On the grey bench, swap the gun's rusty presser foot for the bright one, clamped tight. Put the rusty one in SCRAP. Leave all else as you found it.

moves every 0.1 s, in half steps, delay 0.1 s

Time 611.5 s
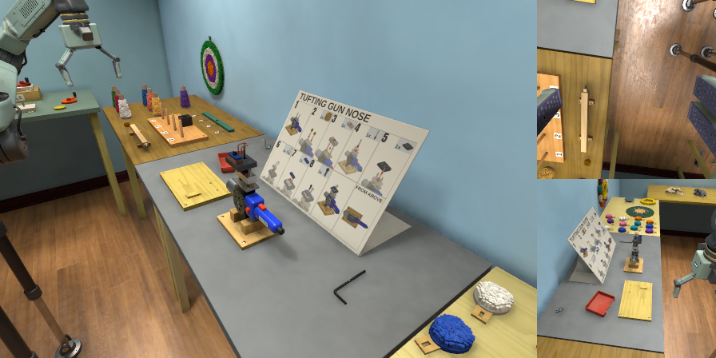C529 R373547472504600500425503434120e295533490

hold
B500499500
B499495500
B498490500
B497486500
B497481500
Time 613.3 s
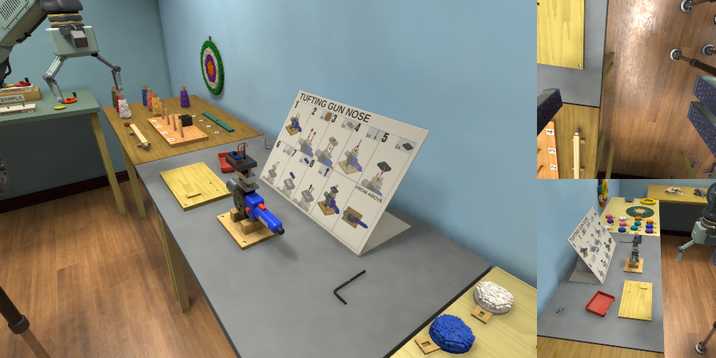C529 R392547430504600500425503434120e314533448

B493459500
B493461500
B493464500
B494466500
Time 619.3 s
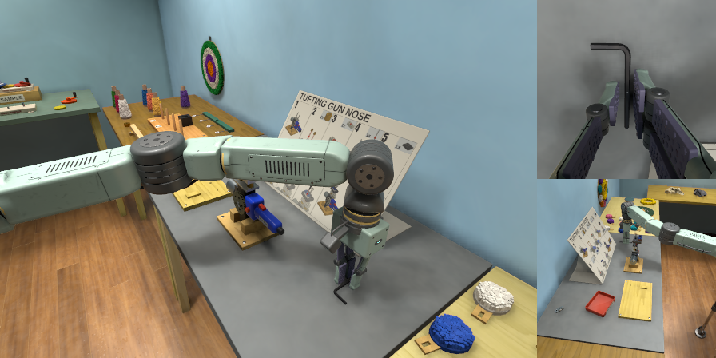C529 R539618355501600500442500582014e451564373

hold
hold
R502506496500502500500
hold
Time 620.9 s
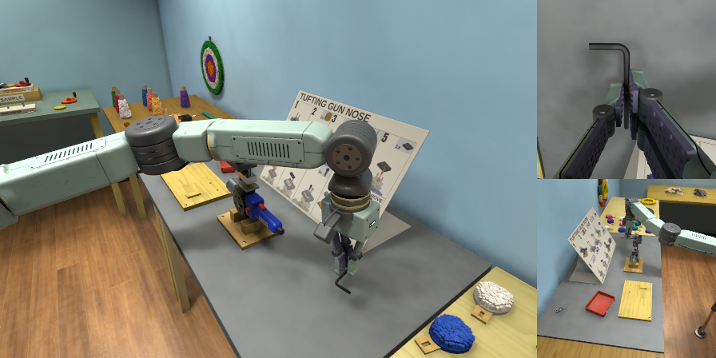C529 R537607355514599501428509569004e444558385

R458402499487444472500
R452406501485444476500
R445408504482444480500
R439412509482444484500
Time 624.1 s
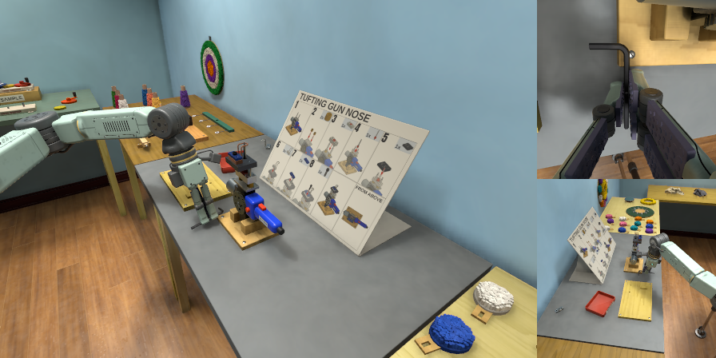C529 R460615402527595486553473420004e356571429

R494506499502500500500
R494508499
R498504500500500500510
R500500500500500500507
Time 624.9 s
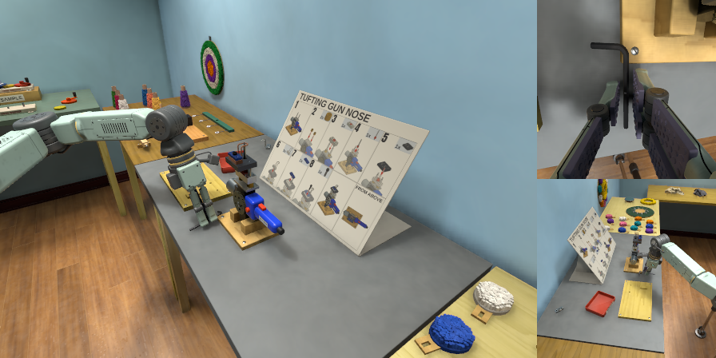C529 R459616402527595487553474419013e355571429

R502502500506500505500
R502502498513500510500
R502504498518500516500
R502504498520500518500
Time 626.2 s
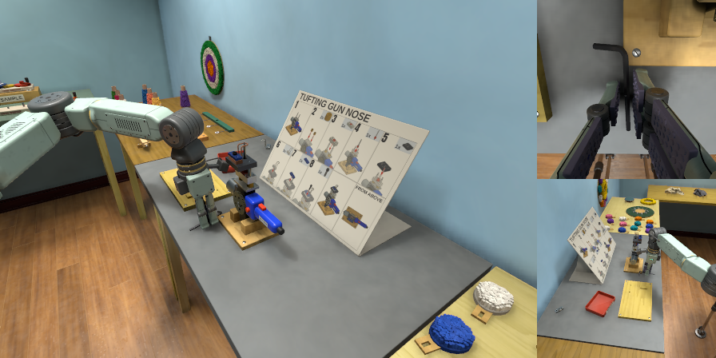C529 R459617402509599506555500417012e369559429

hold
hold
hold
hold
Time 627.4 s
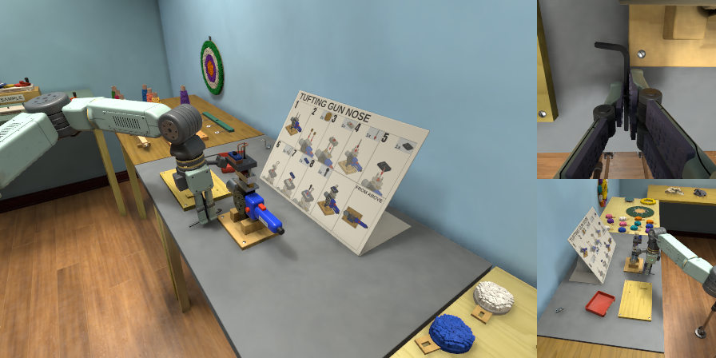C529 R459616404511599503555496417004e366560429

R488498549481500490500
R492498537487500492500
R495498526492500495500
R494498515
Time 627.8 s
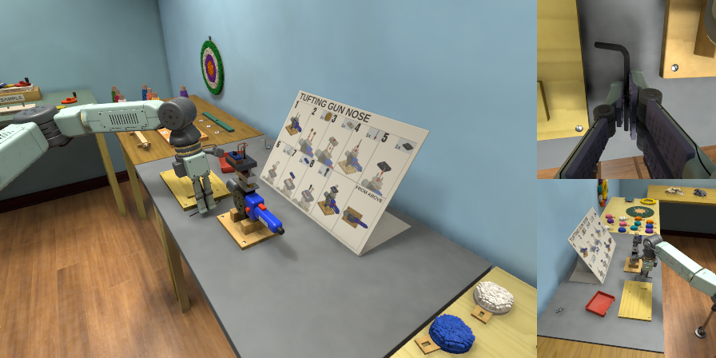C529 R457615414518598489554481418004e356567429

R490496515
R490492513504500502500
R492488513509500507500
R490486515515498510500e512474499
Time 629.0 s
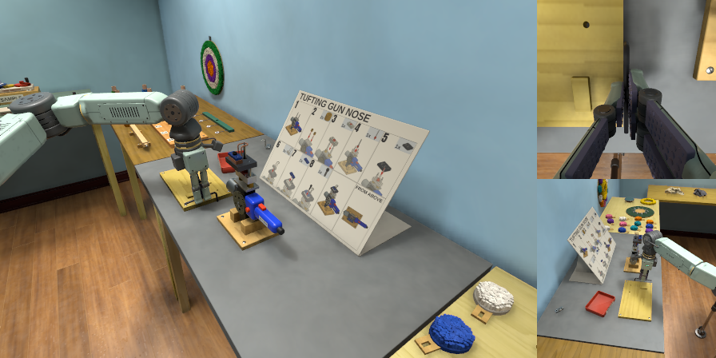C529 R453612421508600505555500417003e358559428

R505476494500502500500
R505468494504510496500
R506466497511520493500
R508456499517534492500
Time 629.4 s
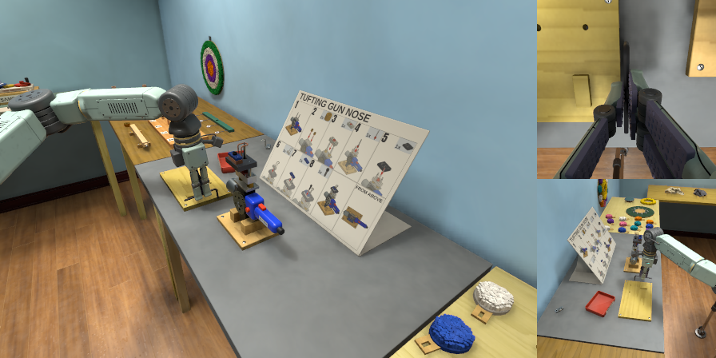C529 R453608420509599506552501415003e359557428

R512444501523546491500
R516432504529554489500
R519424506531560489500
R519420508530562497500
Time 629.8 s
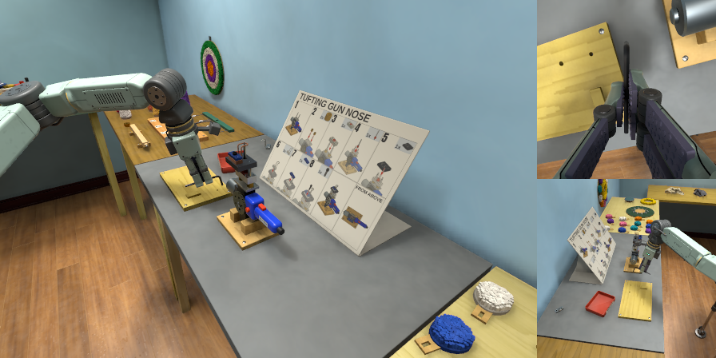C529 R456597421520596518524514404003e356552427

R521416508530566503500
R523416507527568509500
R526416505524568515500
R528416503522566517500
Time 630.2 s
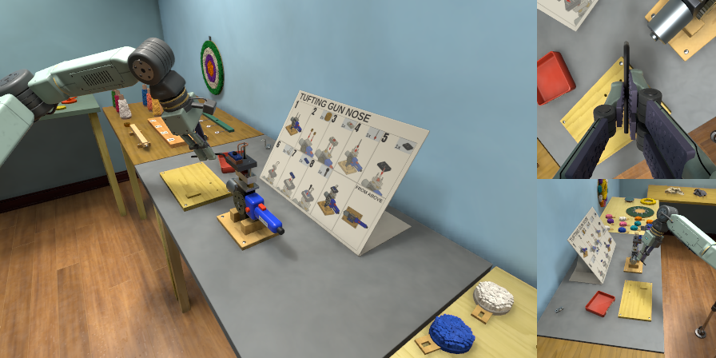C529 R460579422530592526477534409003e356545425

R532418500520566518500
R535422496516566522500
R540426488511568525500
R541440476503564530500
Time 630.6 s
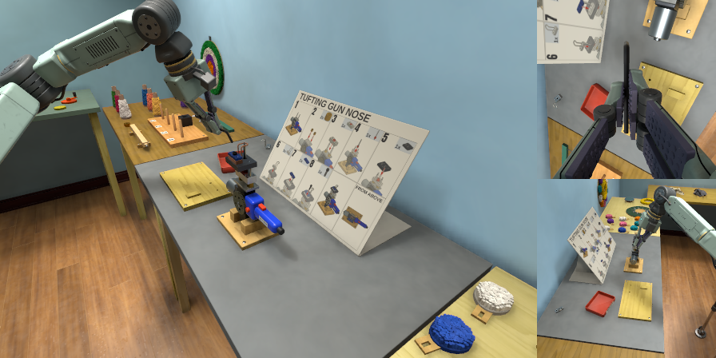C529 R467561422529592524432538437003e366537423

R544456465494560534500
R541478456490556535500
R537496454486552535500
R527508459487542529500
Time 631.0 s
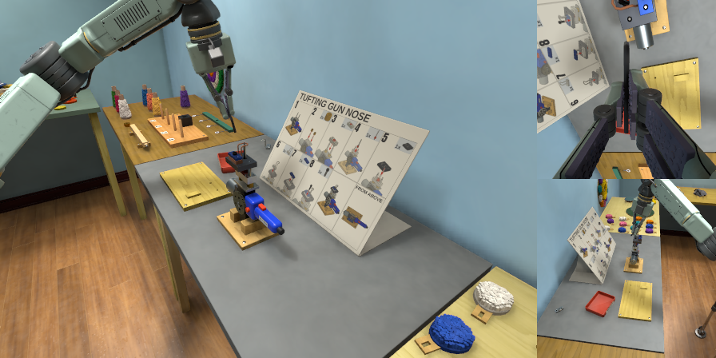C529 R476551415514598511405517475003e387531417

R518514468489532523500
R508524483494516513500
R503528494
R500520502500500500500
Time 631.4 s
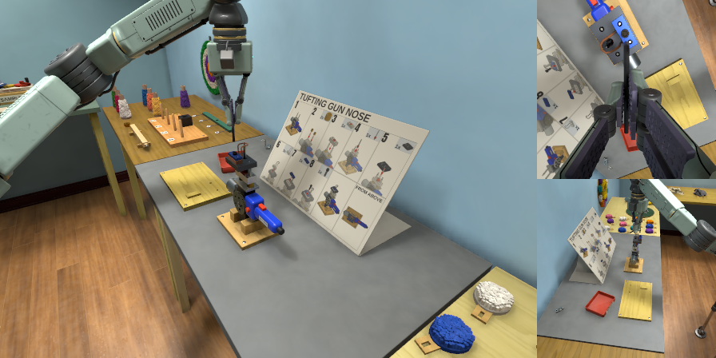C529 R480554408498600501400498498003e400532413

R500506502
hold
hold
hold
R500502496498498500500
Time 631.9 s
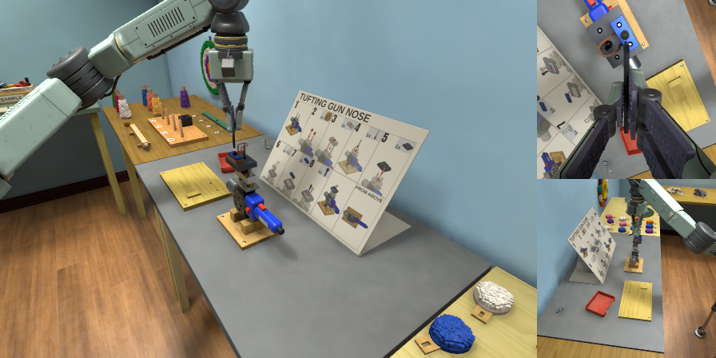C529 R480556408498600501400498498003e400533414

R499504492496496500500
R499506490494494499500
R501508494
R500510496
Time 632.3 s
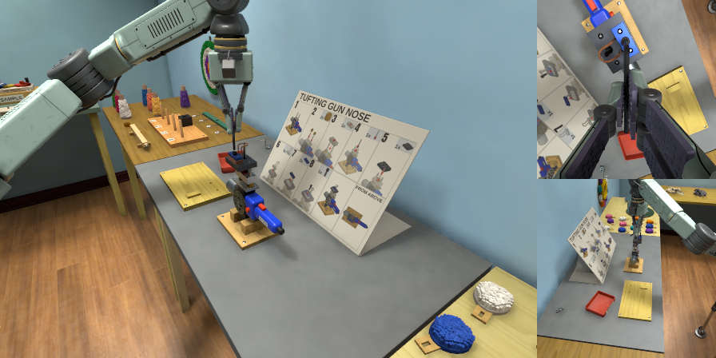C529 R480557407499600498400499495003e399534415

R500510498
R500508500
R500506500
R500504500500500500500
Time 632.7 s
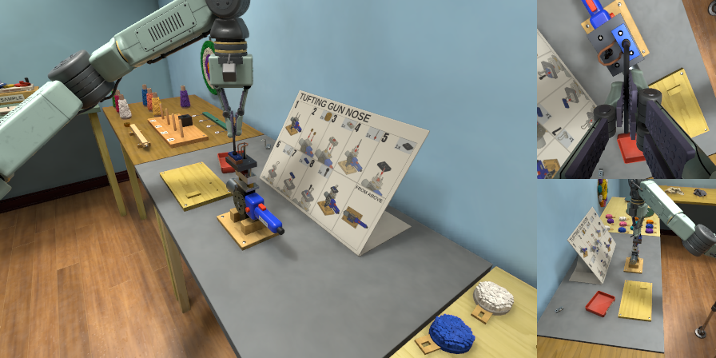C529 R480559407499600498400499494003e399535415

hold
hold
R496500500500486500500
R490500497500470500500
R484500496500456500500
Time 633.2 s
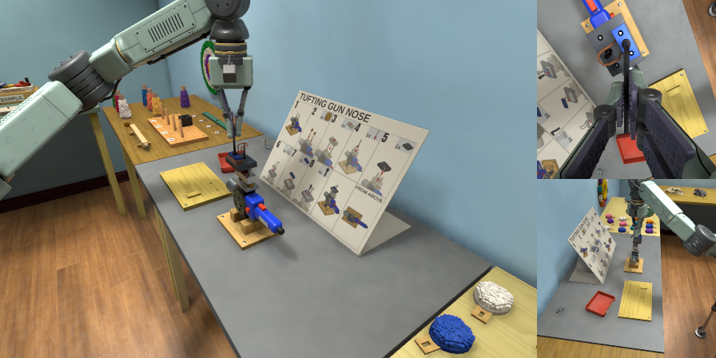C529 R480559407499600498400499491003e398535416

R481500494500444500500
R477500487498428500500
R474500481498414500500
R475500473498400500500
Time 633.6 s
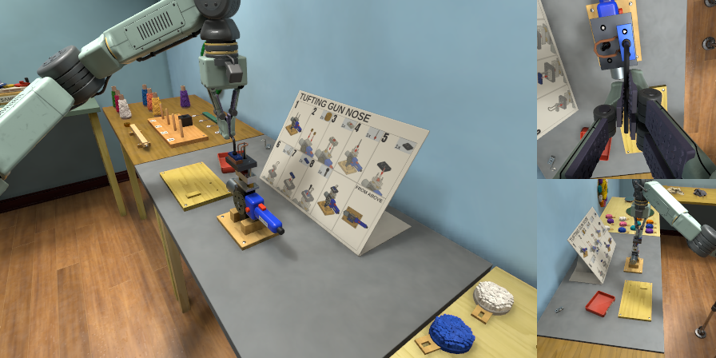C529 R476559405500600498413499451003e392533417

R478500465498390502500e461456486
R486500462498390502500
R493500459498392500500e485472486
R501500460498392500500e504502500
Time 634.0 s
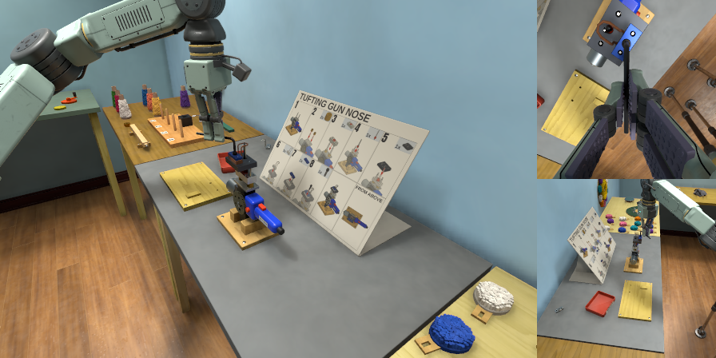C529 R471559399502600499473500404003e384524414

R508500461498392500500e516506502
R518500462498390500500e532518504
R526500465498388498500e538518500
R533500472498384498500e541514497
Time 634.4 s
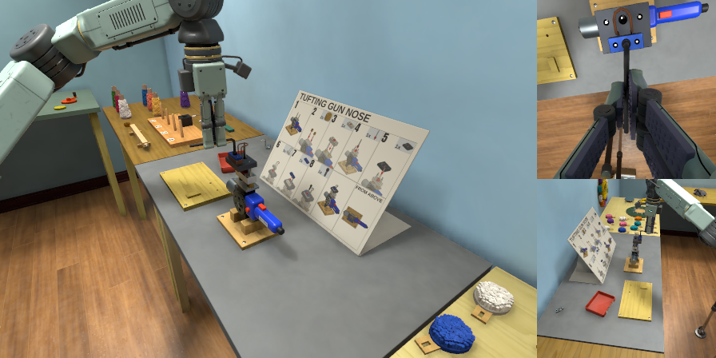C529 R472559391502600501550500414003e387524413

R537500478498384498500e543508491
R542500487500384498500e544508489
R543500495500384498500e540502484
R542500505500384498500e538502484
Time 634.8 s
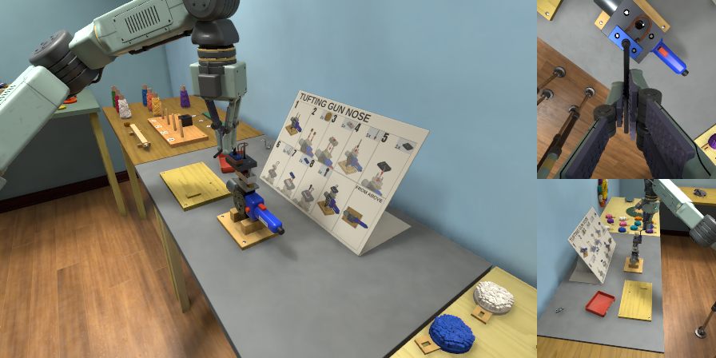C529 R478559386501600502596500471003e397526411

R541500513500386498500e534504486
R534500518500394498500e524496485
R526500519502410498500
R518500518502430498500
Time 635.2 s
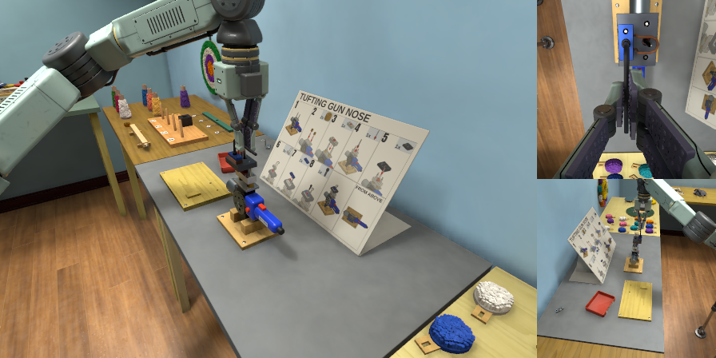C529 R487559388499600501580500560003e405526407

R511500513502452498500
R506496505500480498500
R500490498500504498500
R497488494500522500500
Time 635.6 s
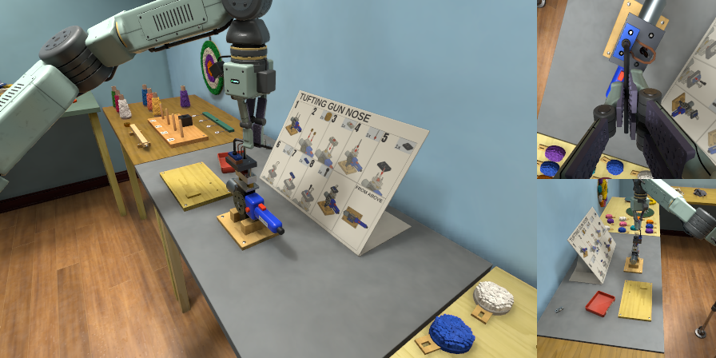C529 R490559391499600502552499585003e406524405

R493494491500532500500
R487498487500552500500
R480498484500576500500
R470500483500594500500
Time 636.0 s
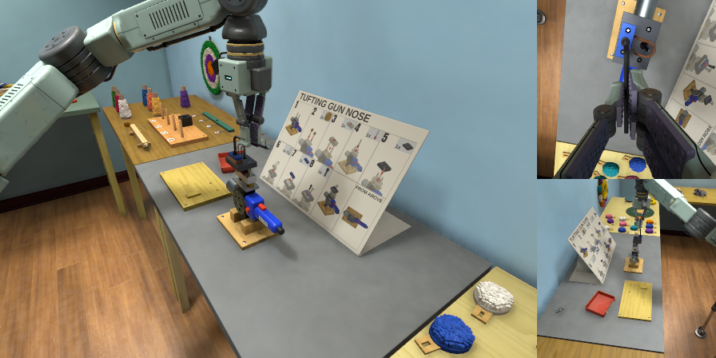C529 R489557388500600502572499569003e405524406

R465500486500604500500e483530528
R462500494500610500500e481530528
R460500501500614502500e477524526
R463500510500612502500
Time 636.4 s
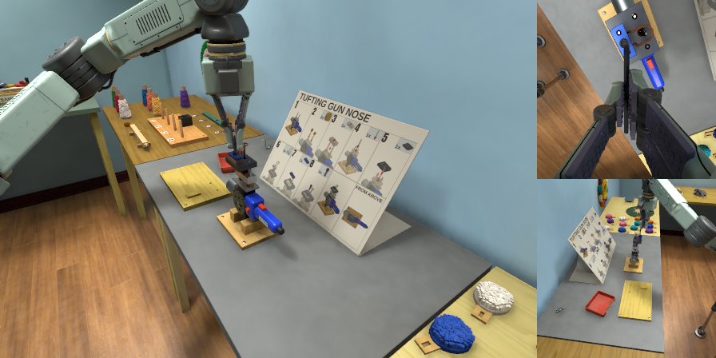C529 R481557386502600502600498501003e401529412

R464500518500614502500
R469500525500612500500e474516519
R474500531500612500500e468504513
R482498536500614500500e475502509
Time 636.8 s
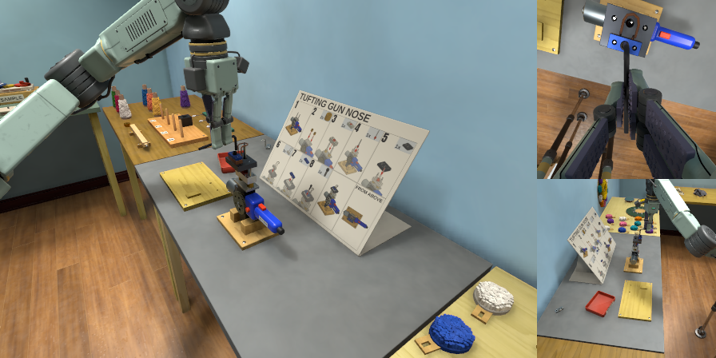C529 R474557389503600500568498427003e395535417

R490500537500608500500e493516509
R499500540502610500500e505526511
R505500541502610500500e509518505
R516500538500612500500e510500497
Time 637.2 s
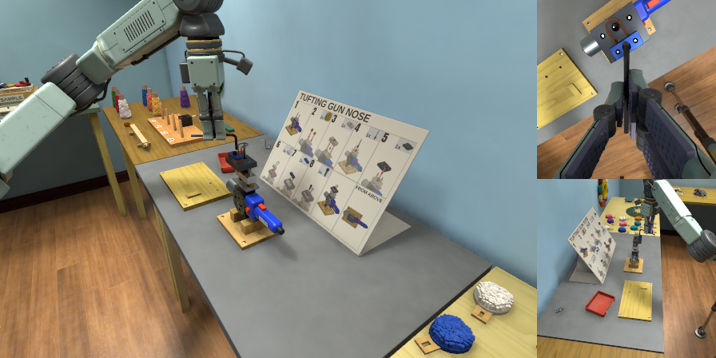C529 R471557397502600498492499400003e393538419

R522500535500614500500e513492491
R529500529502614500500e519492488
R534500524502614498500e528490485
R538498516500614498500e532490482
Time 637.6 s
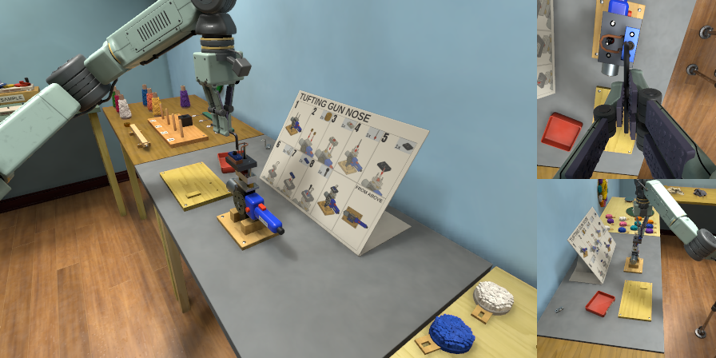C529 R476557405500600497421498439003e396537418

R541498509500616498500e539488478
R542500499502614500500e539490476
R541500491502614498500e539494478
R536498484500610498500e534494480
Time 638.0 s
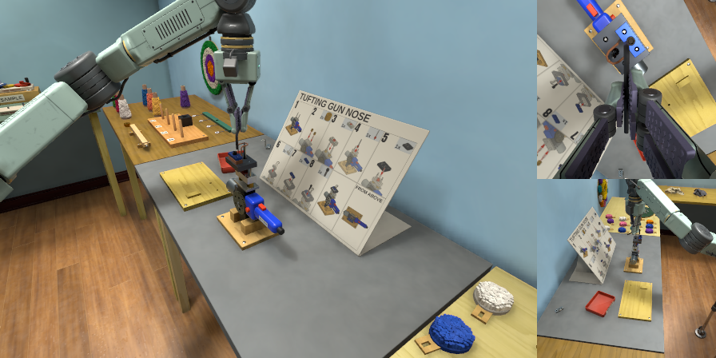C529 R484557407498600498402498519003e404535413

R533500480500606500500e531494479
R525500479500588500500e524496483
R516500482500568500500e515498488
R507500489500538498500
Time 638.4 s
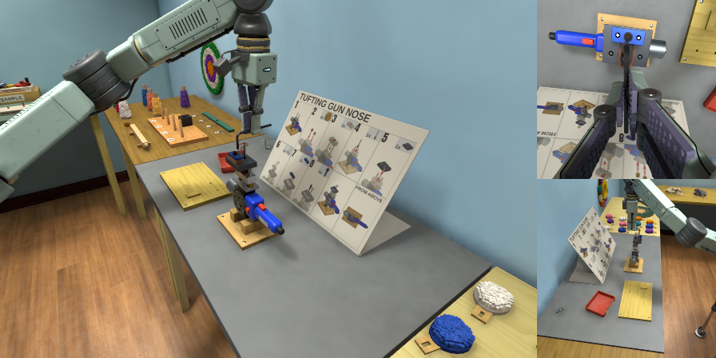C529 R491557403497600500441499581003e411534409

R502500496500516498500
R500500500
R500500500
hold
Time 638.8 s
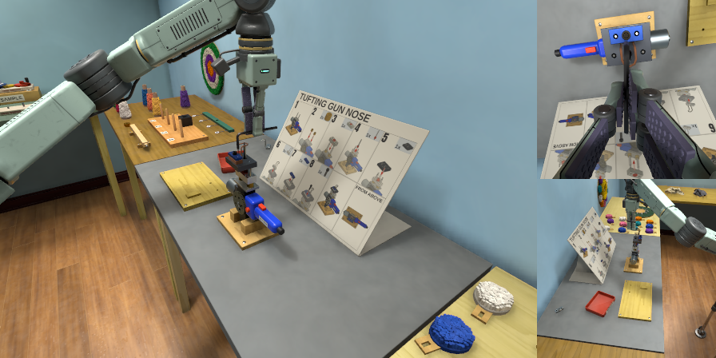C529 R492557402498600500457499590003e412534408

R494500497
R489504495502502502500
R491506495
R496508498
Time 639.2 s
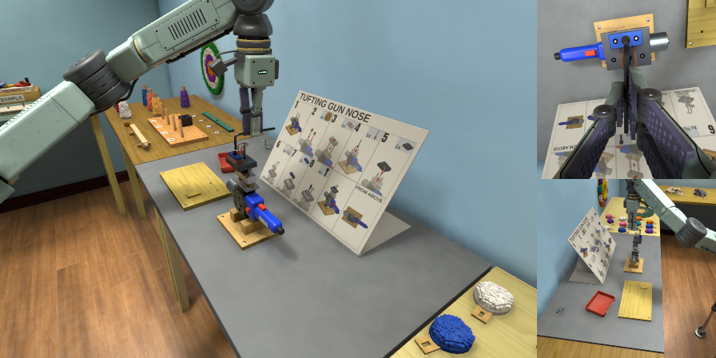C529 R491557401497600501457498590003e411534409

R500510500
R500510500
R497506506500486500500
R493502511500466500500
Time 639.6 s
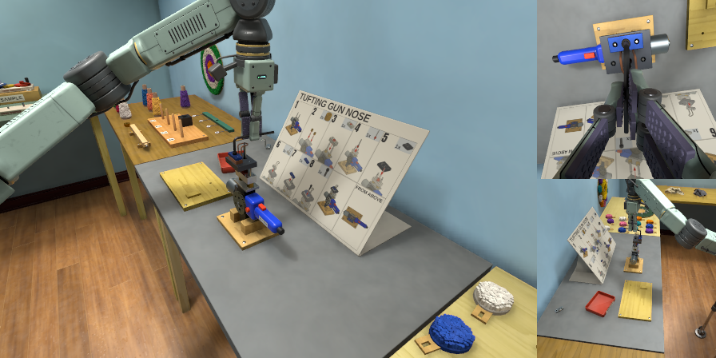C529 R491559401497600501456498590003e411535409

R488500517500444500500
R482500520500428500500
R474500519500412500500
R468500517502402500500
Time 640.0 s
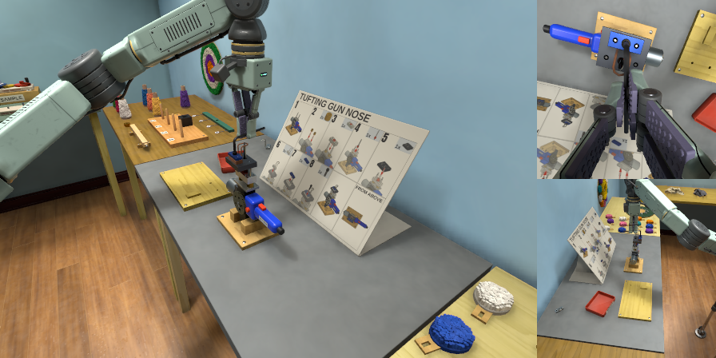C529 R487559405497600499421499561003e407534411

R465500510502396502500
R461500504500392502500
R460500496498392502500
R463500488498392502500
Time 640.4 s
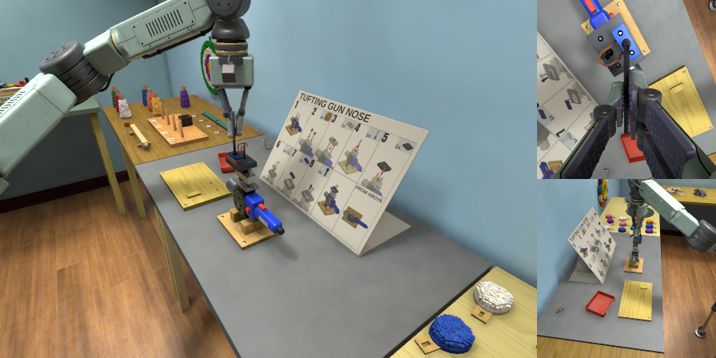C529 R480559407499600498401499488003e397531414

R466500480498392504500e458478501
R471500475498394502500e466486502
R477500469498392502500e475500505
R484500464498394502500e489510509
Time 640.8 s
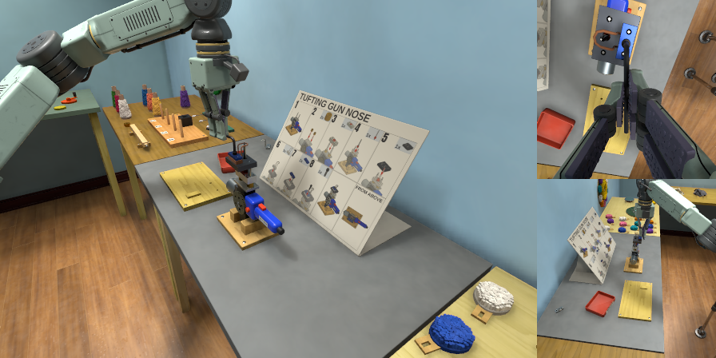C529 R472559403501600498439499421003e387526415

R492500461498392500500e494502503
R499500460498394500500e500502502
R508500461498394500500e512508501
R514500463498394500500e520508498
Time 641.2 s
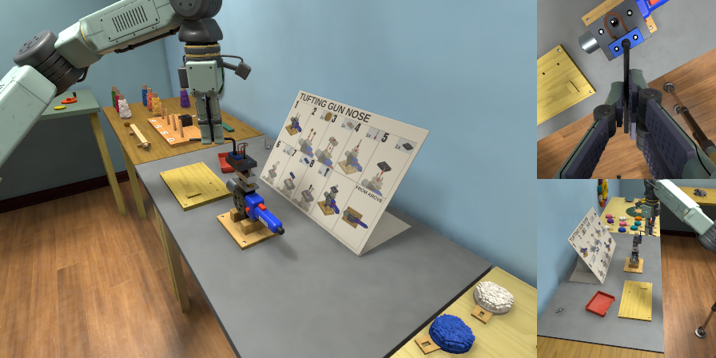C529 R470559394502600499514499401003e385526415

R522500466498392498500e527506495
R529500471500392498500e531504493
R535500478500392498500e534498488
R538500484500392498500e538502488
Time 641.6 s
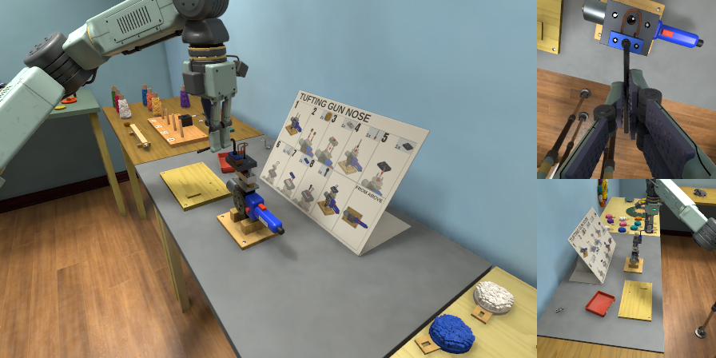C529 R475559387502600501581499442003e391527414

R539500492500394498500e534498486
R542500499500392498500e536502486
R540500506502394496500e532498483
R537500514502396498500e522488480
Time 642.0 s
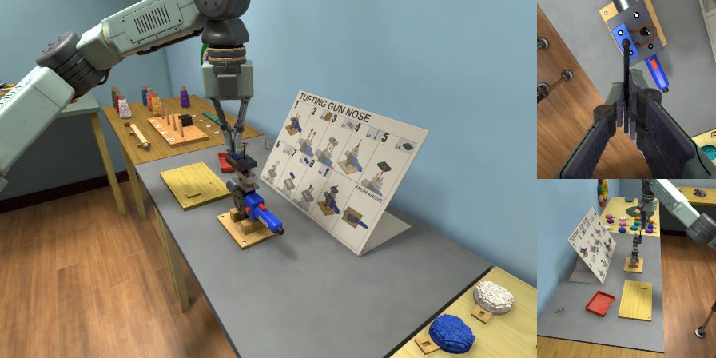C529 R483559386500600502598499518003e400526410

R532500520502400498500
R526500523502410498500
R518500520502432498500
R512500515502454498500
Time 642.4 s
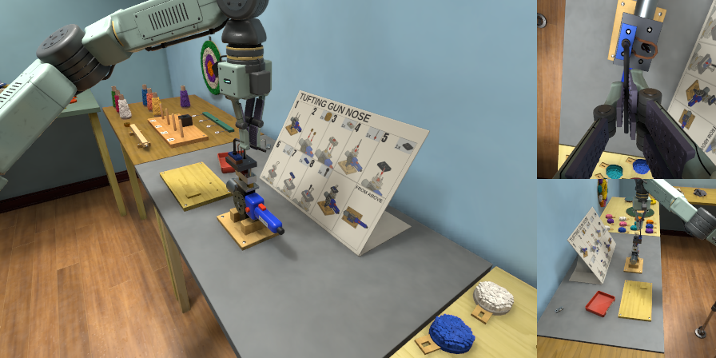C529 R489559389499600502564499577003e404523406

R505496507
R500490500502502498500
R496490496502520500500
R493494493500530500500
